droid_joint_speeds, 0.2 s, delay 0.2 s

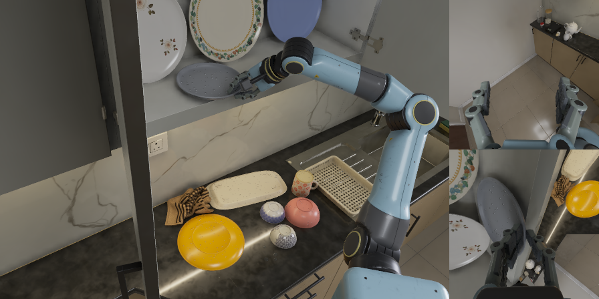R joints 20 134 95 -67 69 -56, 410 -564 664, 60 -32 -74, -64 36 -68, 7. L joints 69 112 119 -77 98 19, 248 496 692, 80 24 -55, 13 -96 -23, 104. Torso joints 547. Camera 332 326 1228, 8 -75 -66, -98 -17 7

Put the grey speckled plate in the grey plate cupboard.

[-0.06, 0.02, -0.04, 0.03, -0.03, -0.02, 1.00, 0.01, -0.04, -0.01, -0.03, 0.03, 0.00, 0.00, 0.000]
